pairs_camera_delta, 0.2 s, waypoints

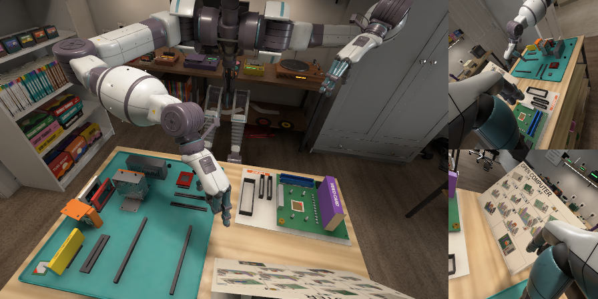R -33 153 599, -7 77 63, 57 55 -61, 83, tips 21 -13 152, 22 126 154, 8 55 93. L 401 -233 756, -7 74 67, 75 -40 52, 119, tips 21 12 152, 34 -127 155, 9 -129 155. Base. Camera 694, 7 -74 -67

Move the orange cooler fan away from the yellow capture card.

R: position x=-54 y=+4 z=-12 rotation rx=-0.7 ry=+3.8 rz=+3.9 thumb thumb_x=+0 thumb_y=+0 thumb_z=+1 index index_x=+0 index_y=+3 index_z=-1 middle middle_x=+0 middle_y=+0 middle_z=+0 | L: position x=+0 y=+0 z=+0 rotation rx=+0.0 ry=+0.1 rz=+0.0 thumb thumb_x=+1 thumb_y=+0 thumb_z=+0 index index_x=+0 index_y=-2 index_z=+0 middle middle_x=+0 middle_y=-1 middle_z=+0 | base forward=+0 left=+0 turn_left=+0.0
